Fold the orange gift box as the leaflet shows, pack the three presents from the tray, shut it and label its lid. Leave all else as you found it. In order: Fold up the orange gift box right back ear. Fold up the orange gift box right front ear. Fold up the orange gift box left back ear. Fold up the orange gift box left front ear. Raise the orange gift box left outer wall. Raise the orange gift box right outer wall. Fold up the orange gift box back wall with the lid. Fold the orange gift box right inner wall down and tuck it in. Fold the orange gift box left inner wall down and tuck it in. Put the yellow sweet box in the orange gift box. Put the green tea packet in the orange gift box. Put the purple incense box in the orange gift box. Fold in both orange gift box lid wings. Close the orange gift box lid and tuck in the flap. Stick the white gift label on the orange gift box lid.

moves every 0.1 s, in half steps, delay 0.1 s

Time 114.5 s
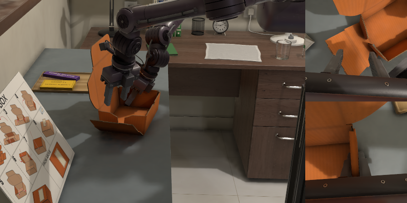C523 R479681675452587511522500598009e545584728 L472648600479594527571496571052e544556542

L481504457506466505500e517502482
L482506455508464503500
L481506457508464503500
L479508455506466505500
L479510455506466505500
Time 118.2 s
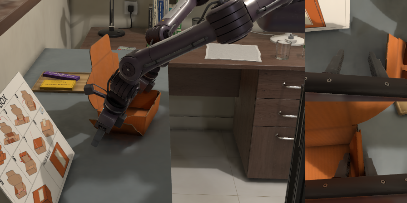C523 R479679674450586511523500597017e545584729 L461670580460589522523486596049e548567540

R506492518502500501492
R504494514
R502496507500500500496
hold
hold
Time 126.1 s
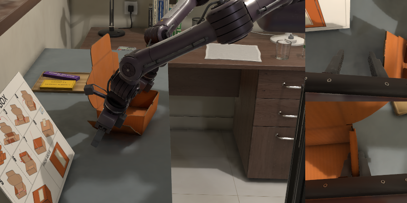C523 R479680675451587512523500597009e546584729 L461671580460589522523486596049e548568540

R506492502 L503498502
R506492502501498506523
R504492501
hold
R502498501
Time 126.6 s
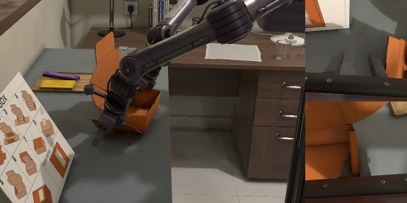C523 R479679675449585512522500597019e546584730 L461670580460589522523486596049e548568540

hold
hold
hold
hold
hold
R501500496
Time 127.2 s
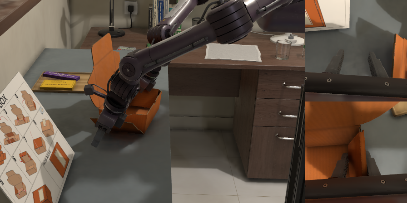C523 R480679675448585512522500598032e546584731 L461671580460589522523486596049e548568540

R500502490
R500504487
R500504490500500500490
R502502497500500500490
R505500504500500500490
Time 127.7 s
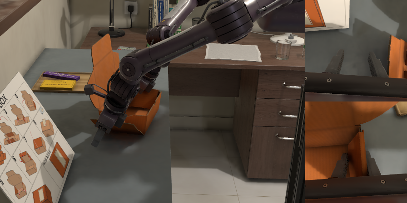C523 R479679673449585512522500597033e546585728 L461671580460589522523486596049e548568540

R506498512
R506496518502500501490e499492507
R505494519502500501490e498490506
R504494514500500500490
R502494507
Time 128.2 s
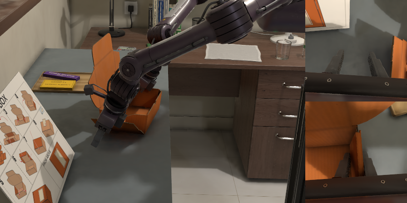C523 R480678676449585512522500598016e546583731 L461671580460589522523486596049e548568540

R500496503500500500492
hold
R502498501500502500493
hold
R503498500500500500494
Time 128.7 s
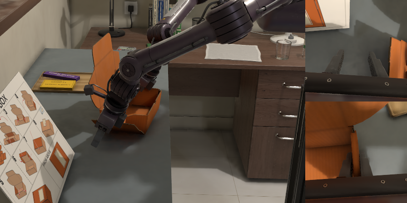C523 R480678677449585512523500597010e546583731 L461671580460589522523486596049e548568540

R503498500500500500495
R503498502
R503498502499500502500
hold
hold
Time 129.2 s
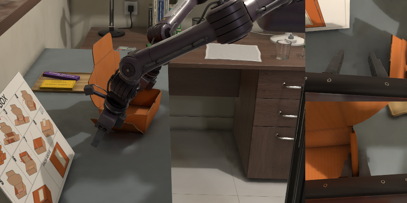C523 R480678677449585512523500597009e546583731 L461671580460589522523486596049e548568540

hold
hold
hold
R500498503
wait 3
R503504500500500500507
R503512500
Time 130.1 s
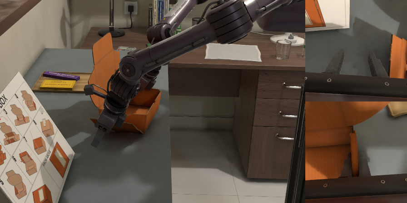C523 R480678677449585512523500597009e546583731 L461671580460589522523486596049e548568540

R503518500
R503526500
R504538498
R502546497
R504552495500500500507
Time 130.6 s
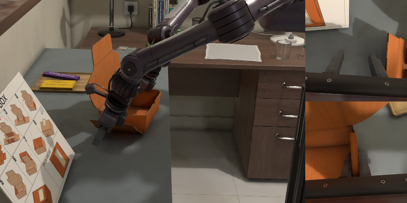C523 R479680677449585512523500597009e546584729 L461670581460589522523486596049e547568541

R502554497
R502552497
R494504501500500500500 B500500500
R494504501500500500500
L499498502
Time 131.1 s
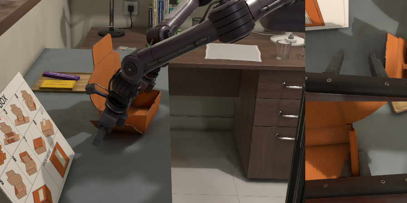C523 R479680676452587511523500597010e546585729 L461671581461589522523486596049e547568541

hold
R508506503
hold
R506504502
R503502502
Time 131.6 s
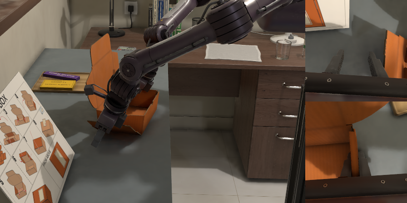C523 R478680676452587512523500597009e546585729 L461671581460589522523486596049e548568541

R503500502
R503500502502498504490
R504498501
R506494499501498506500
R507492498502498507500
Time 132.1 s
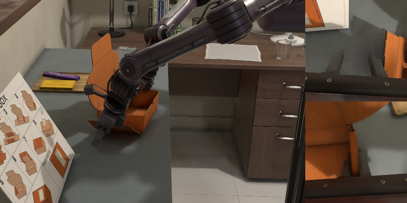C523 R479680676451586512523500597009e546585730 L461671581460589522523486596049e548568541

R507492498501500506523
R506494499500500503500
hold
hold
hold
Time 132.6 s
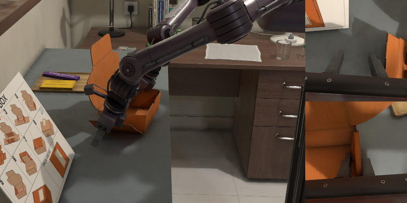C523 R479679675449585512522500597032e547585730 L461671581460589522523486596049e548568541

hold
R503498502
hold
hold
R501500496
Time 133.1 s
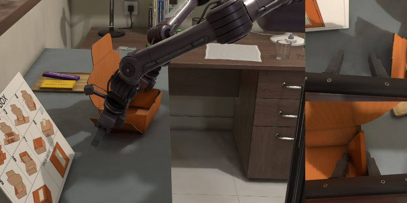C523 R479679675449585512522500597033e547585731 L461671581460589522523486596049e548568541

R499502492
R499502489
R499502489500500500490
R502502494500500500490
R505500504500500500490e495494496
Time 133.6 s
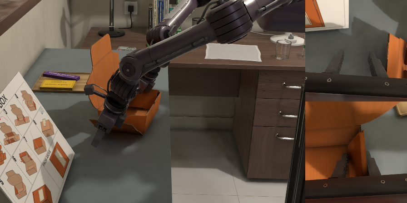C523 R479679673449585512523500597032e546586728 L461671581460589522523486596049e547568541

R507498513500500500490
R505494519502500501490
R505492519502500501490
R504494514502500501490
R504496508500500500492
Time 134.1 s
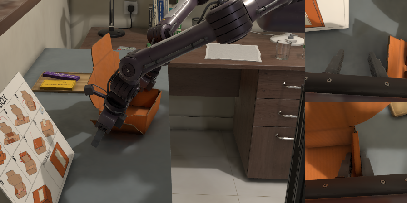C523 R480678676448585512523500597014e546584731 L461671581460589522523486596049e548568541

hold
R502498501500500500497
R502498501500500500495
R502498501500500500495
hold
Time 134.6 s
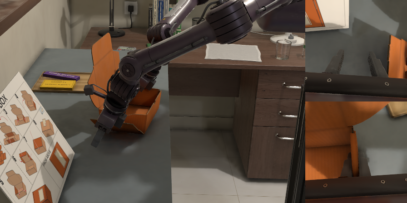C523 R480678677449585513523499597009e546584731 L461671581460589522523486596049e548568541

hold
R504498498499500502510
R501500496499500502512
R501502496
R501502496
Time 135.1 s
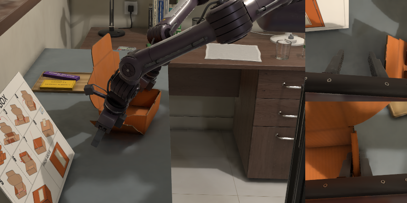C523 R479678676448585512523499597021e546584730 L461671581460589522523486596049e548568541

R502500497500500500497
R503500500
hold
hold
hold
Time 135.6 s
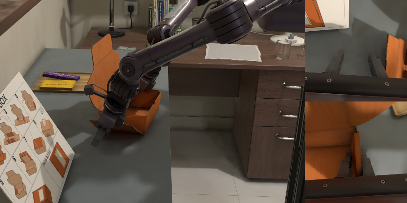C523 R479679675448585512523499597018e546584730 L461671581460589522523486596049e548568541

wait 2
R502498504500498500497
hold
R502498507
hold
R503498505500500500497
R503496505
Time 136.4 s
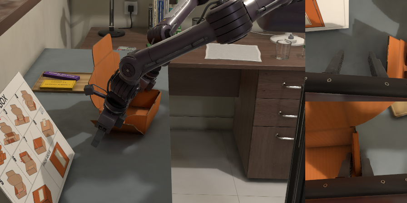C523 R479679676448585512522499598014e546584731 L461671581460589522523486596049e548568541

R503496502500500500497
R502498501
R502500501500500500497
hold
hold
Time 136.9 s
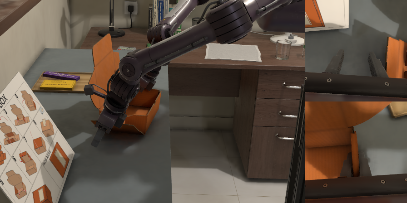C523 R479678676448585512522499598010e547584731 L461671581460589522523486596049e548568541

hold
hold
hold
hold
R502500501
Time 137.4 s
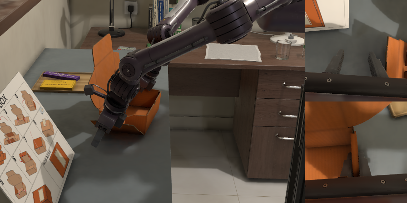C523 R479678676448585512522499598010e547584731 L461671581460589522523486596049e548568541

R502504501
R504510501
R504516501
R503522502
R503524502
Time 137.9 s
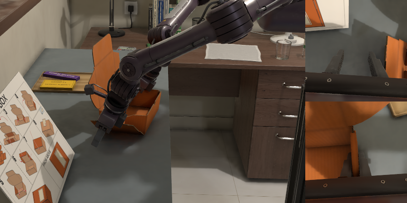C523 R479679676448585512522500598010e547585730 L461671581460589522523486596049e547568541

R503530502
R503534502
R503536502
R503538502
hold
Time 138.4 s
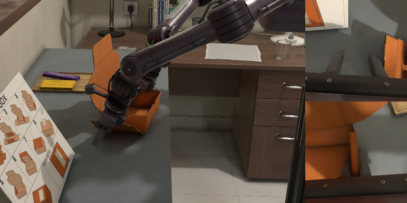C523 R480680676450586512522500598010e547585729 L461670581460589522523486596049e547568541

hold
hold
R500534503
hold
hold
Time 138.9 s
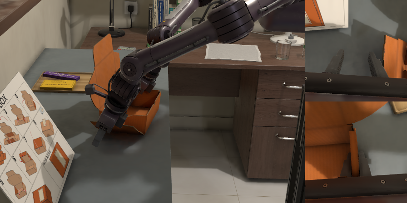C523 R480681676451586512522500598010e547586729 L461671581460589522523486596049e547568542

hold
hold
hold
hold
hold
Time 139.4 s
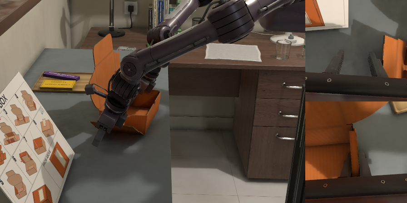C523 R480681676451586512522500598010e547586729 L461671581460589522523486596049e547568542

hold
hold
hold
hold
hold
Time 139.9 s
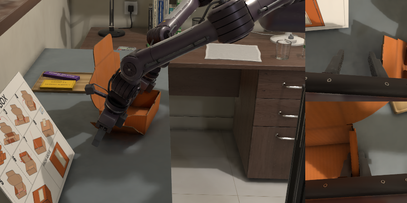C523 R480681676451586512522500597010e547586729 L461670581460589522523486596049e547568541

hold
hold
hold
hold
hold
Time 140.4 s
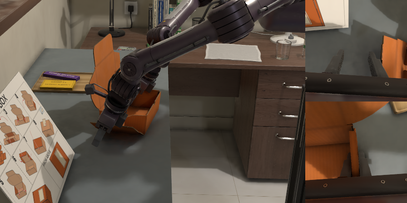C523 R480681676451586512522500597010e547586729 L461670581460589522523486596049e547568541

hold
hold
hold
hold
hold
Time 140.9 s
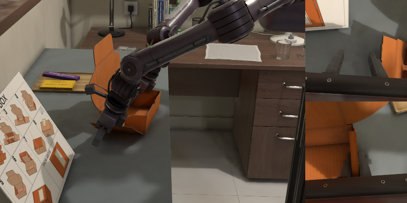C523 R480681676451586512522500597010e547586729 L461670581460589522523486596049e547568541

hold
hold
hold
hold
R500532503501498506495
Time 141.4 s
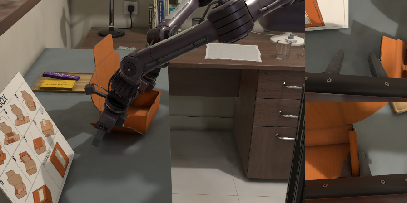C523 R480681676451586512522500597010e547586729 L461670581460589522523486596049e547568541

R500532503501498506495
R500532503502498507495
hold
hold
hold
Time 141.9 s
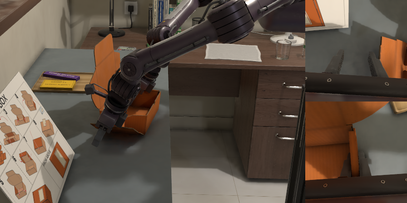C523 R480681676451586512522500597009e547586729 L461670581460589522523486596049e547568541

hold
R500528503 L503492512503500500500
R502524504e499500494 L509484527507498498500
R503520502 L512476546506498499500
R503516502 L515470561503500500500
L518470573501500498500
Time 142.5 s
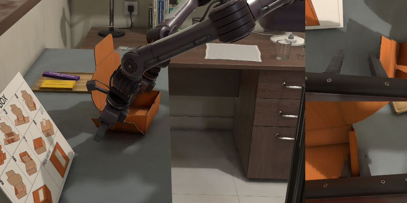C523 R480681676451586512522499597009e546585729 L463666587460588525521483596048e548566540

L518470573
L516468569501500498500
L515470568506500499500e486492512
L513478564510500497500
L514488562512500497500
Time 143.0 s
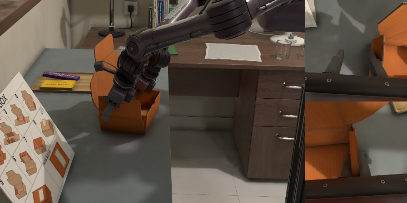C523 R480681676451586512522500597009e546585729 L467658605461588528521479595049e546565542

L515498558515500497500
L513508551515500497500
L511518544512502497500
L508524537510502497496
L508526532
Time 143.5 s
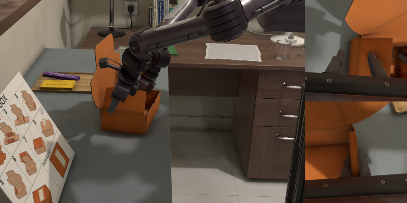C523 R480681676451586511522500598009e546585730 L470659619463585539520467592049e544569545

L508528529500500500488
L506528525493500502500
L507528521488500503487
L501532508481500505500e477506533
L499534507475500508500
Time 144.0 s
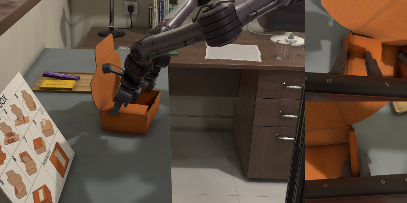C523 R480681676451586511522500598009e546585729 L471666625462586534520472594036e541572550

L497538508474500510500
L495542506475500508497
L496544505480500509500
L498542506484500510500
L498536506488500508500
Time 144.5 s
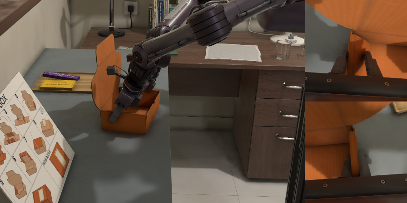C523 R480681676451586512522500598009e546585729 L469675625453587515521495598034e537576559

L499526504492502507493
L502516501
L503508500500502500490
L502504494501500498490
L500502490498500499490
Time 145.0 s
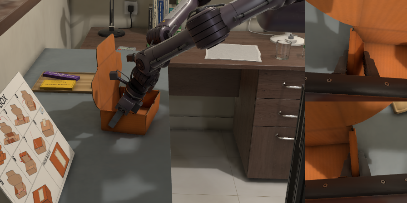C523 R480681676451586512522499598009e546585730 L469678624449585512522499598024e537577560

L500500487497500500490
L500500487497500500490
L499500492497500500491e496494505
hold
L501502498
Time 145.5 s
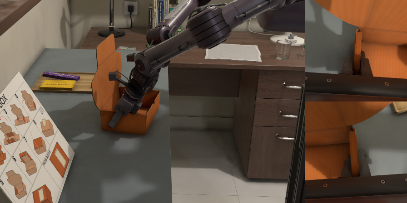C523 R480681676451586511522500598009e547585730 L468678622449585511521500598009e537576559

L501502498498500499495
L501502498498500499495
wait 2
L501508498498500499504
L503516500
L503528500
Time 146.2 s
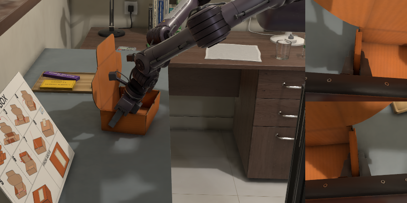C523 R480681676451586511522500598009e546585729 L468678622449585511521500598008e537576559

L502540501
L503548500501500498504
L503548500501500498504
hold
L503536500
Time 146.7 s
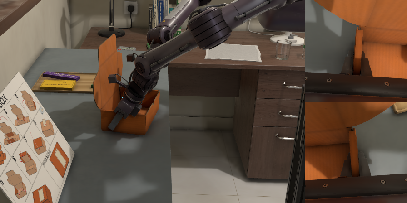C523 R480681676451586511522500598009e546585729 L468680622450586511521500598009e537578561

hold
hold
hold
R503510502502498507500 L504526501
R502506501502496507500 L504516501
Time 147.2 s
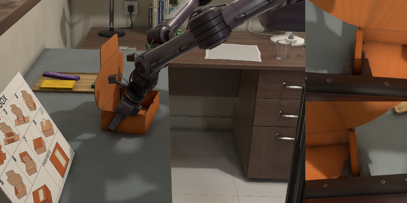C523 R480681676451586511522500598009e546585729 L468680622450586511521500598009e537578561

R503502500 L507508501
R503496500502496507521 L507500501500498500521
L509498502
L506498502
hold
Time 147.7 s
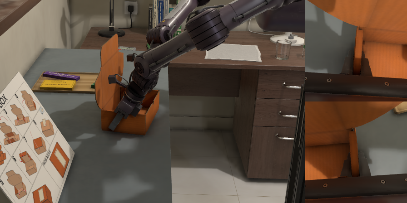C523 R480681676450586511521500598010e547585730 L469680622450586510520500598009e537578560

hold
hold
hold
hold
R503500502 L502498501
R503478502 L502490501e496492502
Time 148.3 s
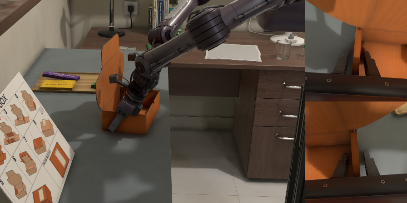C523 R480680676448585511520500598030e547584731 L469680622450586510520500598030e538578560

R502452501 L500478500e494486498
R502422501e493474518 L500464500
R502406504e493468518 L503458500
R503416510e496472517 L502454501
R507438521501500498505 L502454501
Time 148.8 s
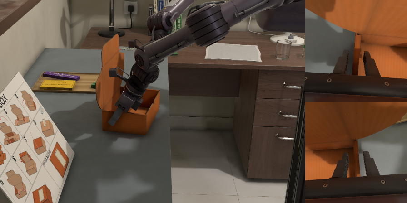C523 R480662676448585511520500598030e546578737 L469672622450586510520500598030e537573557

R512462540 L500454500
R514478560498502499512 L502456501
R522492581498504499500 L503456502
R525496597500504497508e543480568 L503456502
R527498604500504497500e549474570 L503462500
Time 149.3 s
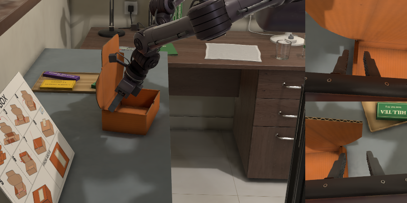C523 R484655692449585511522500598049e554573752 L469660622450586510520500598030e538568553

R524498604498504499509e556476565 L504474498
R523500603500506497500e557478561 L504484495
R520498603500506497512e557478551 L506488492
R514500604498508496500e553480542 L513490480
R509500604498508496513e548482533 L519488469
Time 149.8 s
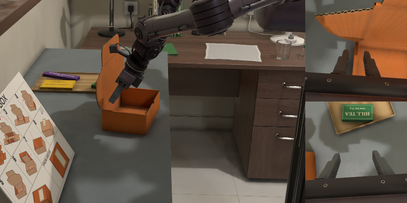C523 R490654721452587513527500596071e571566768 L470654621450586510520500598030e539566550

R502500604498508496500e538486523 L522486463
R496502604499510494509e528488517 L523484462
R489506604498512493500e515492510 L523486462
R486508604498512493500 L523486462
R486510604498512493500 L523488462
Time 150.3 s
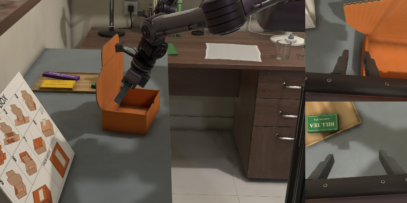C523 R489656750458590515536501593093e579563773 L475651611450586510520500598030e546563541

R492512603498512493500 L522486463
R501514601498514493500 L522484463
R511516598498514493500 L523484465
R518514581498512493500 L519488469
R521510557498508496500e496496499 L516492477
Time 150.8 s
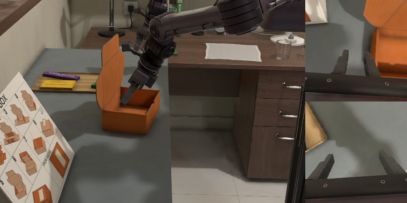C523 R488660778467593517547500588093e580564773 L481647601450586510520500598030e555560533

R513506528500504497500 L508496486
R505500509
hold
hold
hold
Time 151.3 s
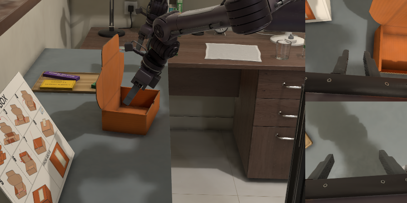C523 R490661783469594518549500587093e579563773 L482646599450586510520500598030e556560532

hold
R502498497 L504498498
R502498494 L505498497
hold
hold
hold
